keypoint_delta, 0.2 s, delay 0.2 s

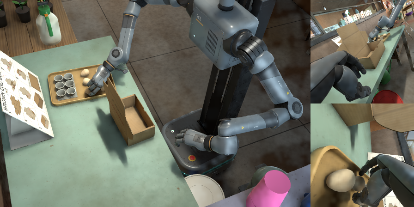R -271 1265 1153, -65 76 3, -20 -13 -97, 28, tips 17 16 123, 26 77 125, 6 44 75, -13 40 67. L 185 1189 795, -24 92 30, 89 33 -31, 31, tips 17 -23 124, 26 -71 125, 6 -70 124, -15 -71 121. Base. Camera 2080, 3 76 64, 100 -4 0

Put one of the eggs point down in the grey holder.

R500500500498499490502502510t500510500i499491500m500500500r500500500 L500500500497499501505502498t500499499i500500500r500500500 B500500500
